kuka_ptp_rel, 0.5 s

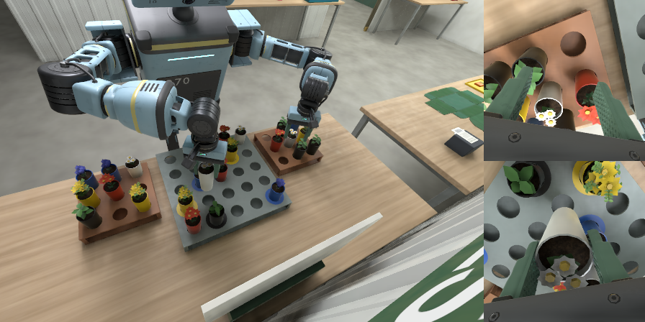R joints 125 21 -101 84 -77 86 -85, 538 -90 176, 0 0 -100, -56 -83 0, 50. L joints 103 57 -76 107 87 -97 15, 477 305 140, 0 0 -100, -57 -82 0, 67. Torso joints 446. Base. Camera 923 -218 708, -55 35 -76, 44 89 10

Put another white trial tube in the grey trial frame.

R: PTP_REL {A1 -5.94, A2 -0.95, A3 -4.04, A4 -0.45, A5 -4.54, A6 -6.79, A7 0.54}
R: GRIP(45.8)
L: PTP_REL {A1 -2.83, A2 5.75, A3 -1.23, A4 -3.28, A5 -1.77, A6 4.12, A7 -8.95}
